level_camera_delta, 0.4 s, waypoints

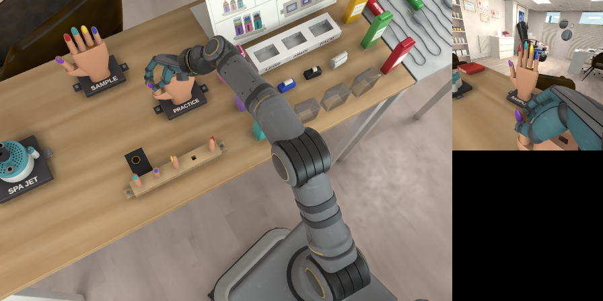R -148 920 527, -47 79 -39, -64 0 77, 11, tips 14 30 103, 18 53 105, 4 53 105. Base. Camera 1061, 3 93 36, 100 -3 0

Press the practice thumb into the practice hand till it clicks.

R500500501500501500497t500499500i500500500m499500500 B500500500
